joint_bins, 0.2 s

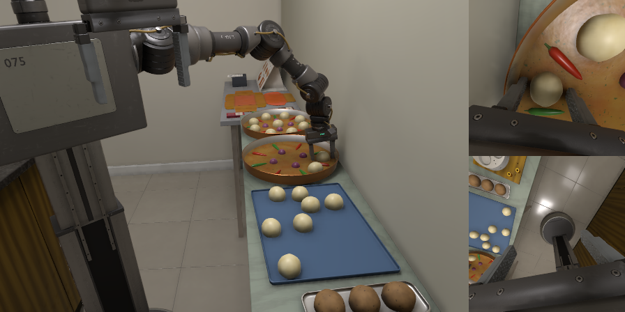R joints 149 -15 -132 79 -34 65 -163, 481 64 487, 0 0 -100, 0 -100 0, 110. L joints 57 92 -114 66 -30 17 40, 193 820 23, 7 10 -99, -59 -80 -12, 66. Torso joints 923. Base. Camera 909 -89 578, -74 51 -43, 59 80 -6

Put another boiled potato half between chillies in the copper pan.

128 128 128 128 128 128 128 255 130 132 132 131 121 126 124 152 128 128 128 128
